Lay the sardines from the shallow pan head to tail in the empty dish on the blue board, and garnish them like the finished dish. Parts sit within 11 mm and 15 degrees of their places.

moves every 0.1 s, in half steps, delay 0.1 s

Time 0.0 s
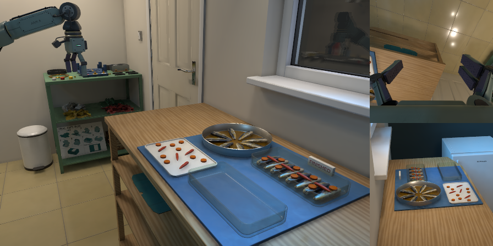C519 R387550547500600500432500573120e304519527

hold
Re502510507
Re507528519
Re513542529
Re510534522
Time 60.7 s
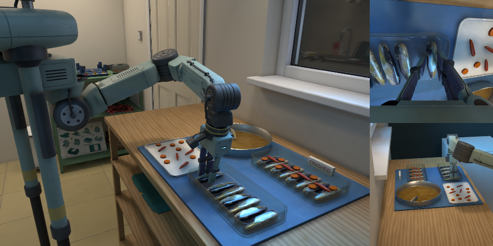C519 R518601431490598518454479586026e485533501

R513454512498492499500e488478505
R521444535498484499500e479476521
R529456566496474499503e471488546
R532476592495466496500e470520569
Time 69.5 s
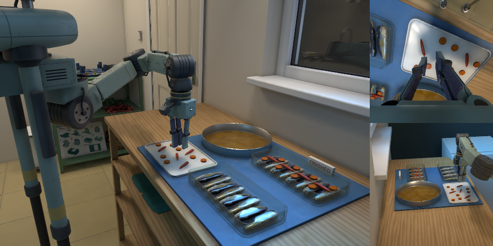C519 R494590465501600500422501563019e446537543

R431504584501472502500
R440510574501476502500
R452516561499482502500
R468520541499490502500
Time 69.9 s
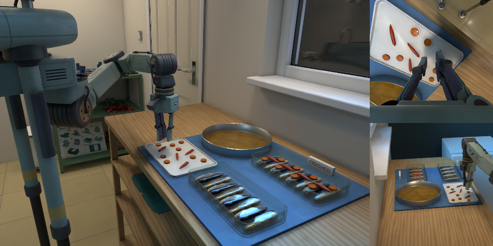C519 R481592481500600499413501549019e425541551

R481520522
R494514507
R499506502502500501500
hold
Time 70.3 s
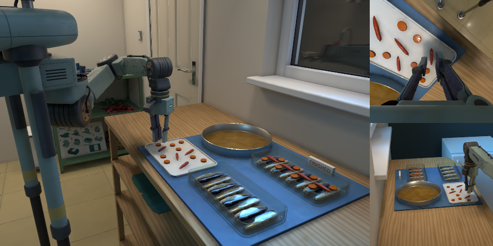C519 R479595484500600499412500547019e421544553

hold
R500506500
R500514500
R500526500
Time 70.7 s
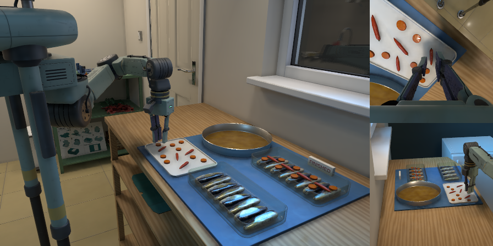C519 R479595484500600500412500547019e421544553

R498534499500502500500
R498534499
R500528500
R500518500
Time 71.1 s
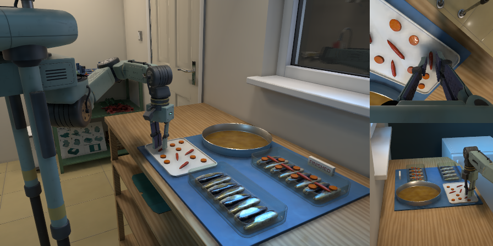C519 R479602484500600500412500548019e421547553

R501512498
hold
R500502500500500500497
hold
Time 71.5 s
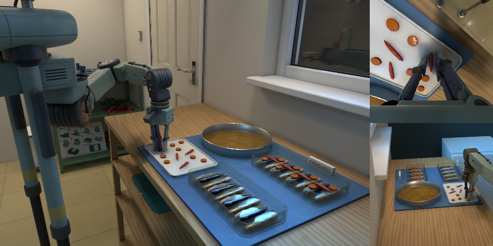C519 R479604484500600500412500548019e422548553

hold
R500502500
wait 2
R500502500500500500493
hold
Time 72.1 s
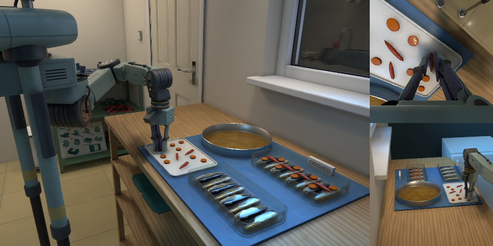C519 R479604484500600500412500548016e422548553

R500502500500500500495
hold
hold
hold
R500494500
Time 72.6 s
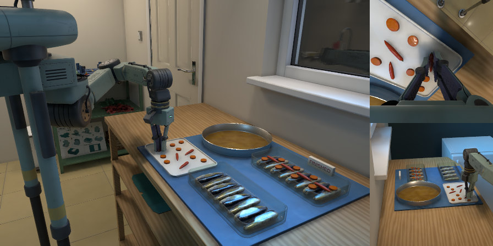C519 R479604484500600500412500548009e422548553

R500484500
R504462495500506500500e504478495
R511442482500516500500e522468489
R525438461500530500500
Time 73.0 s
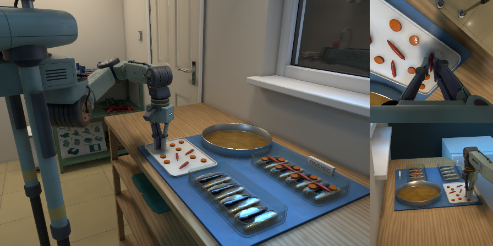C519 R479600483500600500413500549009e422546553

R543454437500546500500
R553476421500556500500
R559490415500560500500
R560498411500562500500
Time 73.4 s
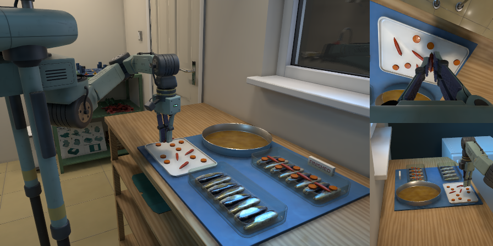C519 R486590472500600500431500572009e438541548

R560502413500560500500e607500439
R560502413498560499500e598502434
R560500411499560498500
R560500411499560498500
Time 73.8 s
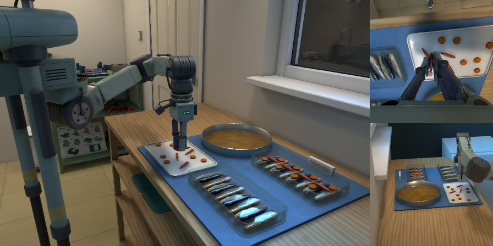C519 R499590454499600500468500595009e461541535

R560500413501560498500
R560502413500560500500
R560502411498562499500e563508418
R560502413499560498500
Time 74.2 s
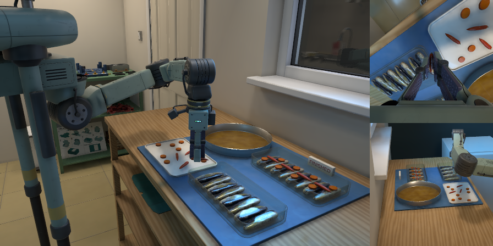C519 R511590436499600501510499599009e478544518

R559500415499560498500
R559500415499560498500
R562500413499560498500e539506407
R560502413501560498500e534506402
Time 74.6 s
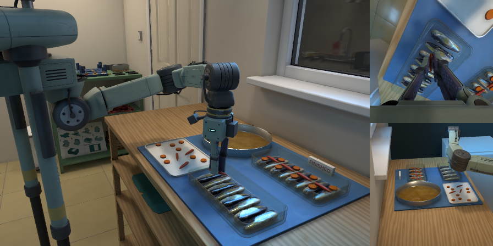C519 R523590418499600500551500586009e489546500

R560500413501560498500e529506396
R557502416499554498500e521504402
R554502426499544498500e512502412
R543502443499528498500e507502429
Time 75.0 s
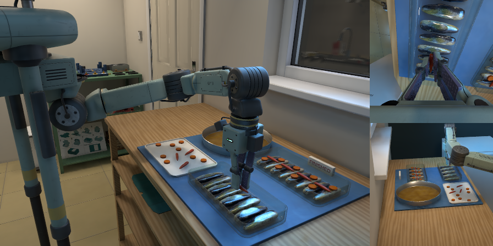C519 R535590400499600501581500558009e495547479

R527504464499512498500e505502454
R516504482
hold
hold
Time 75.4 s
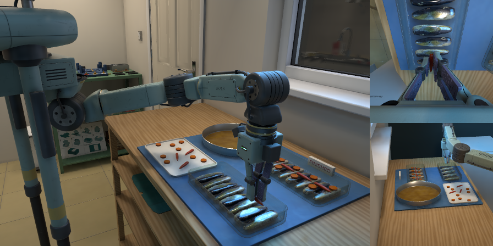C519 R541591391500600500588500547009e496547467

hold
R500506500
R500514500
R500526500
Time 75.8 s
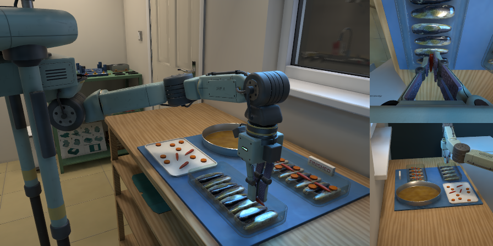C519 R541591391500600500588500547009e496547467

R502532501
R500532500
R500528500
R500520500
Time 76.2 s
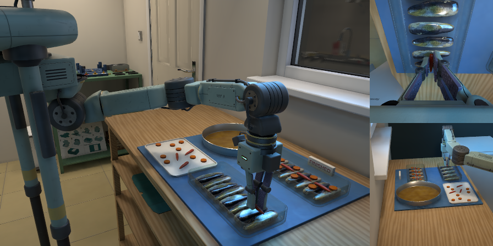C519 R541597391500600500588500547009e497551468

R500512500500500500505
hold
hold
hold
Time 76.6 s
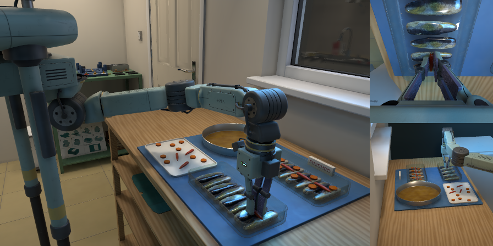C519 R541600391500600500588500547014e497553469

R500498500
R500486500
R497472503500502500500e498482499
R486458521500512500500e493472525
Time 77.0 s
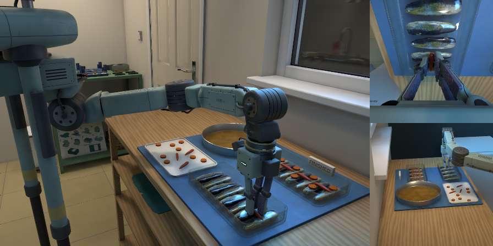C519 R541599391500600500588500547014e497552468

R473452544500522500500
R461466566500530500500
R452482576500536500500
R448496581499540502500e482502595
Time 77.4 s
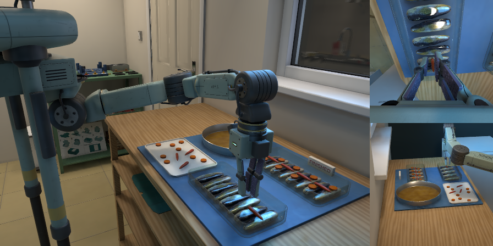C519 R536591399501600500594499535014e496548478

R445500584501542502503e472480594
R446500582501542502500e464474592
R445500584502542501500
R448500583499542502500
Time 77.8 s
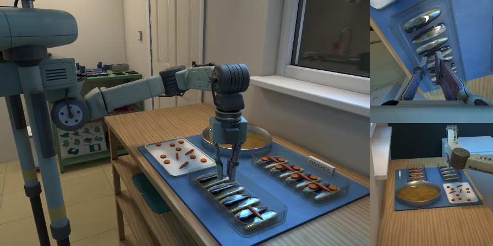C519 R524590417501600500600499503017e488545502

R445502584499542502500e457510586
R448500581501540502500e446484582
R446500582502540501500e440482579
R446502582501542502500e441502577
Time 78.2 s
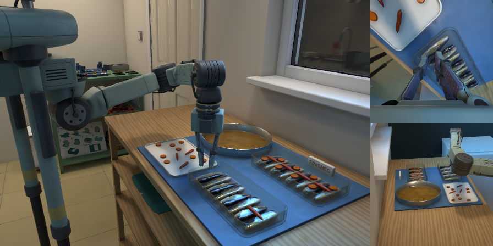C519 R515590432501600500597499478017e481545515

R448504583499542502500e439518576
R454510574499536502500e436502565
R459516565502530501500e436492557
R471520544502518501500e457498536
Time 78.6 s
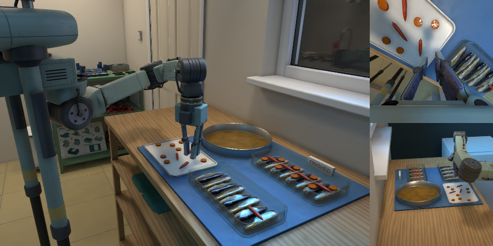C519 R504591449501600499587499451017e468546531

R485520523
R495514509499502502500
hold
hold
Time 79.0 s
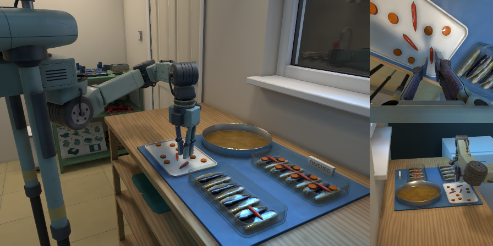C519 R500595455500600500583499444017e461547536

hold
R500506500
R501514498
R501526498502498501500
R501534498
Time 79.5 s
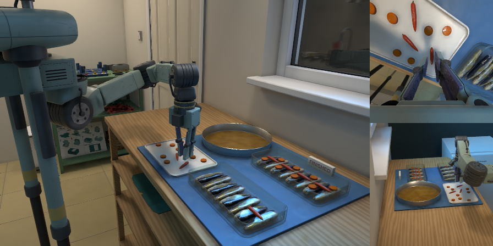C519 R500597455500600500583500444017e462548536

R500534500500498500500
R498526499
R500518500
R500510500500500500492
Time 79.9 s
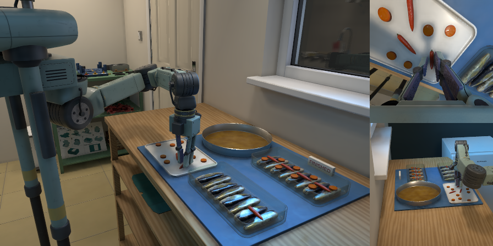C519 R500603455500600500584500445017e462551536

R500506500
hold
hold
R500500500
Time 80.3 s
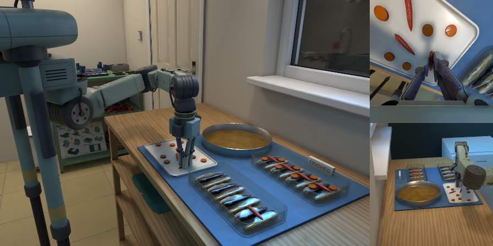C519 R500604455500600500583500445009e462552536

R500488500
R501472498500498500500e499478496
R510448488500486500500e509462484
R521434471500472500500e521448469
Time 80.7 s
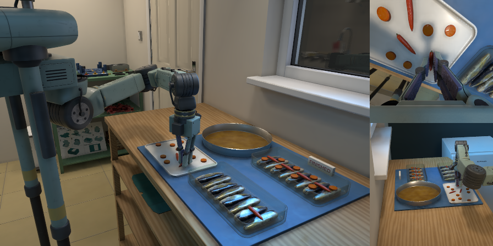C519 R500601455500600500584500445009e462550536

R539444442500458500500
R553468421500450500500
R562486405500444500500
R564496404500442500500e563470408
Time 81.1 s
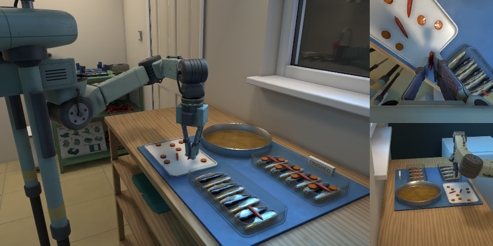C519 R507591444500600500595500469009e470541526

R564500404501444498500e558474406
R566500406501444498500e552482404
R566502404499444498500e547486401
R564502406499444498500
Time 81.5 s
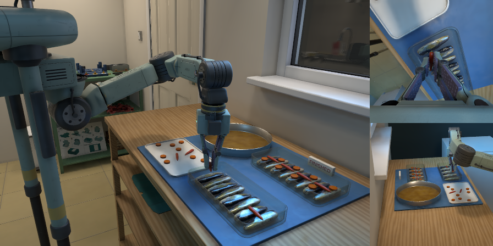C519 R520590425499600501600501509009e483535506

R557502416499452498500
R550502427499460498500
R537506450501476498500
R521504471501490498500e507500467
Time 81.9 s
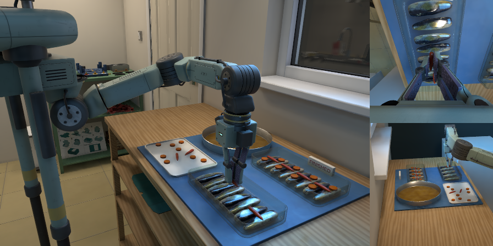C519 R533590406499600500590501545009e491536484

R510504488e502496486
hold
hold
hold
